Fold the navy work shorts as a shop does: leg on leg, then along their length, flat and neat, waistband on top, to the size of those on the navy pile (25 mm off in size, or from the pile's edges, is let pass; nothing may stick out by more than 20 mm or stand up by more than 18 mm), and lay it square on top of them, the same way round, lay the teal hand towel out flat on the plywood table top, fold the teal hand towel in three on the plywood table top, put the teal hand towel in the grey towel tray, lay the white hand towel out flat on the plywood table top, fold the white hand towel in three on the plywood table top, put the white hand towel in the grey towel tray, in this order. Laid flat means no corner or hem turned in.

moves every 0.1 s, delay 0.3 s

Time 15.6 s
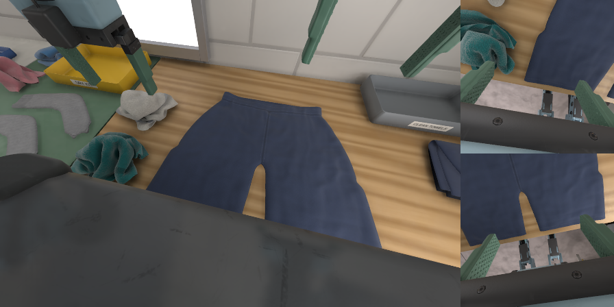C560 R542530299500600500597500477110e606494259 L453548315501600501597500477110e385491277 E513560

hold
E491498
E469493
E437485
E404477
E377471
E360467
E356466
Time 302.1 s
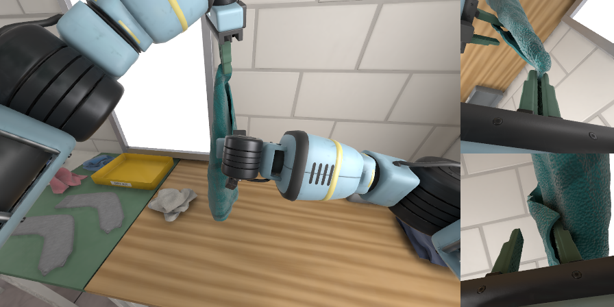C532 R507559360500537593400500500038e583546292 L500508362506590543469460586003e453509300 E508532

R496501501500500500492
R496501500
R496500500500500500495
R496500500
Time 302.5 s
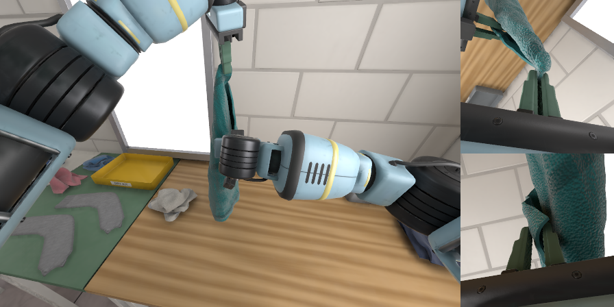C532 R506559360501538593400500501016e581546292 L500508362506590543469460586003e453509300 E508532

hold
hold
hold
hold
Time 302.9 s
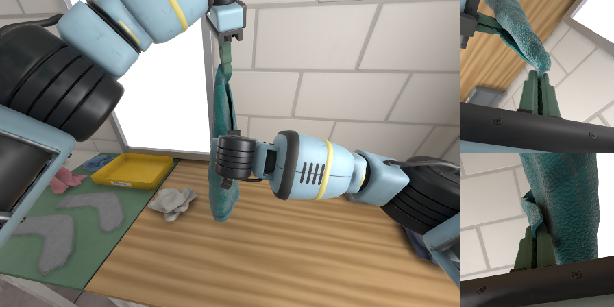C532 R504560360500538593400500500003e580546292 L500508362506590543469460586003e453509300 E508532

hold
hold
hold
hold
hold
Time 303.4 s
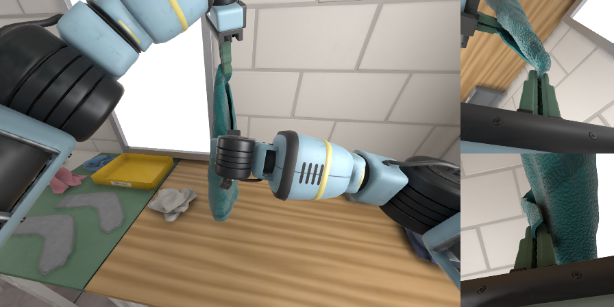C532 R504560360500538593400500500003e579546293 L500508362506590543469460586003e453509300 E508532

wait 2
R502499501500499499500 L499500501501503502500
R505498502500498497500 L498500502502507504500
R508498502500497496500 L498500503503512505500
R509498502500496495500 L497500503504514506500
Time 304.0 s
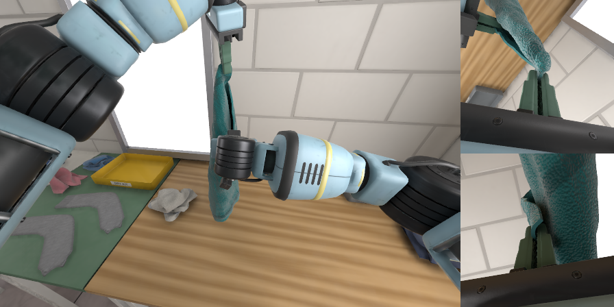C532 R504560360500538593400500500003e580546292 L500508362506590543469460586003e453509300 E508532

R510497503500496494500 L496500503505515507500
R510496503500496494500 L496500504505516508500e488502502
R510496503499496494500 L497501504504516507500e488499501
R511496503499496494500 L498501504504516507500e491500502
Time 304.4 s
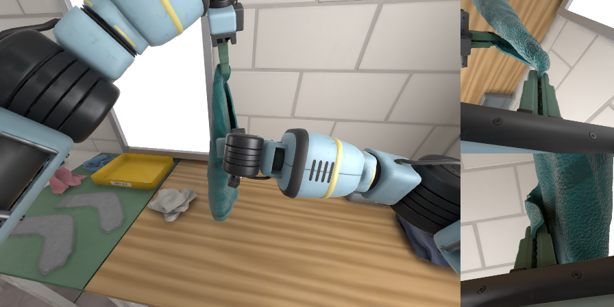C532 R507559361499537593400505497003e583545292 L499508363507588546485455588003e450510300 E508532

R510497503500496494500 L498501504504516507500
R510496503500496494500 L497501503504516507500
R509497502500496494500 L497502503504515508500
R510496502500496493500e511491495 L497501504505515508500
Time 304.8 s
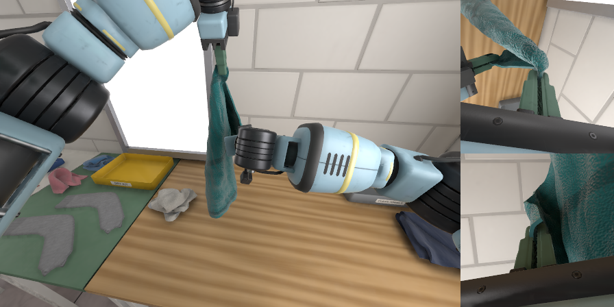C532 R512557363497538592402515490003e588542290 L498509365509586551515448584003e445511302 E508532

R510495502500496493500e510490495 L498501504505515509500
R510494503500497494500 L497501504505515509500
R509496503500497494500 L497502505505515508500
R509495503500496493500 L498503505505515508500
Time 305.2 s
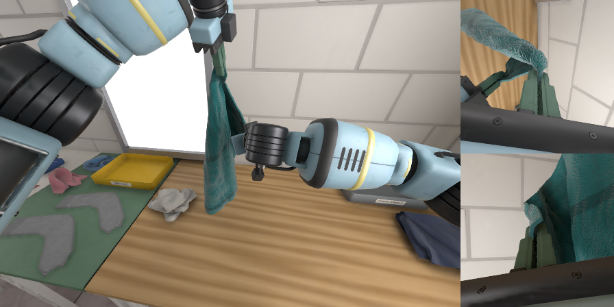C532 R517556364495538592404525485003e592540288 L497509366511583554539446575003e442512303 E508532

R510495502500496493500 L498503504505514509500
R510495502500497494500 L498502504505514509500
R510495502500497494500 L499502504505515508500
R509494503500496493500 L498503504506515508500
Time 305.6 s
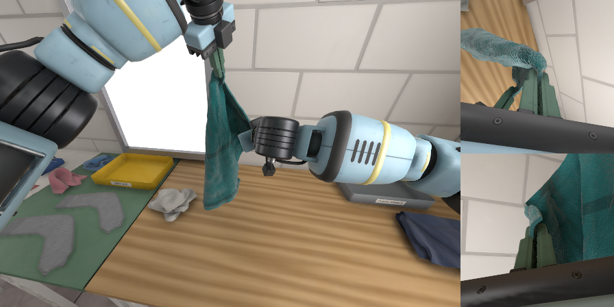C532 R521553365494539592408533480003e596537287 L496510368513581558561447560003e438514303 E508532

R509494503500496493500 L498503504506514509500
R509494503500497494500 L498503504506514510500
R509494502500498494500 L499503504506513510500
R509493502500497493500 L499504504506513510500
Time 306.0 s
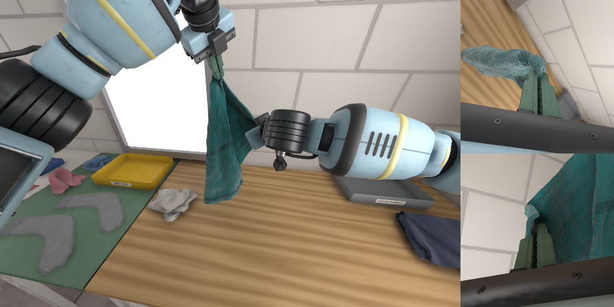C532 R525551366493539592413542475003e599535285 L495511370516577561578452540003e435516304 E508532

R508493503500497493500 L499503504506513510500
R509494503500497493500 L498503504506513510500e491501500
R509493503501497493500 L499504504506513511500e491501499
R509493503501497493500 L499504504506513511500
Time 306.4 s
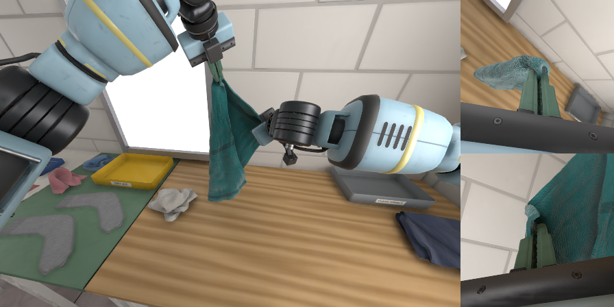C532 R529548367493540591418550472003e602532283 L494513372517574565590462520003e432518305 E508532

R508494502500497493500 L500504504506513510500
R508493503500498493500 L500504504506513510500
R508492503500498493500e503490495 L500505504506513511500
R507493502500498493500 L500505504506511511500
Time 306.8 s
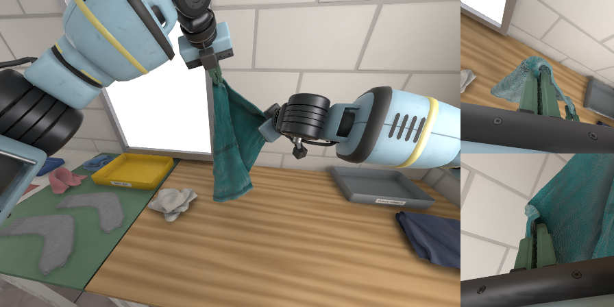C532 R532546369493540591425558469003e604530281 L494515374518571568597476499003e429519305 E508532

R505495501 L500502503504507507500
R502498501500499498500 L500500501502502503500
R500500501
L500500499500500500500
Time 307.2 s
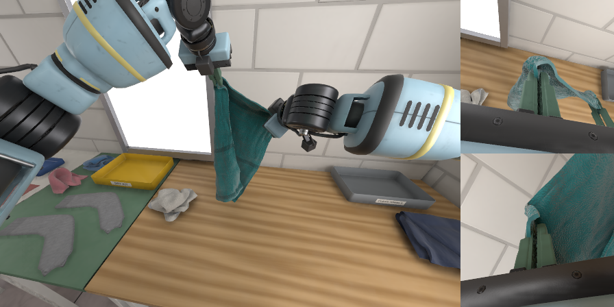C532 R535543370495540591432565467003e605526279 L494516375520568571598491481003e426520305 E508532

hold
hold
R503497500500500497500 L500502502502505505500
R507494501500499494500 L500504504505509510500
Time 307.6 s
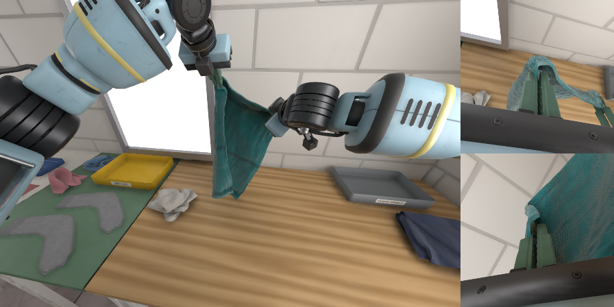C532 R536543370494540591432566467003e605526279 L494516375519568571598493480003e426521305 E508532

R508492502501498492500 L500505505507511512500
R507492502501498492500 L500505504507511512500
R507492502500498493500 L500505504507511512500
R507492503500498493500 L500505504506511512500
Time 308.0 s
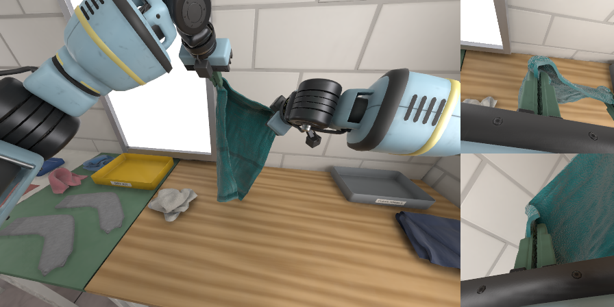C532 R537541370496541591436569466003e605525279 L494518377519566572596503472003e425521305 E508532

R507492503500498492500 L501505504506511513500
R507491503500499492500 L501506504507510514500
R506491503499499492500 L501507504507510514500e496499499
R506490503499498492500 L501507504506509513500
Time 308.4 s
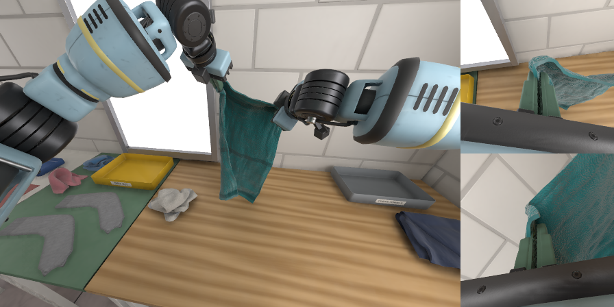C532 R540538371498540591445576465003e606523277 L494520378520562575588522458003e423523306 E508532

R506490503500498492500 L501506504507509513500
R506490503500499493500 L502507504507509514500
R505491503500499493500 L503507504507509514500
R505491503500499492500e497491497 L503505503506509514500
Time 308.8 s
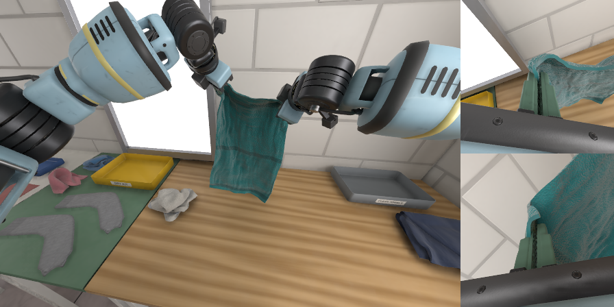C532 R543533373500541591455582463003e605519276 L494522380519559579575543450003e422523305 E508532

R505493503500498492500e498492497 L502504503506509514500
R505493503499498492500e497493498 L502502503507509514500
R506495504499498492500 L502502504507509514500
R505496504499498493500 L503502504506508514500
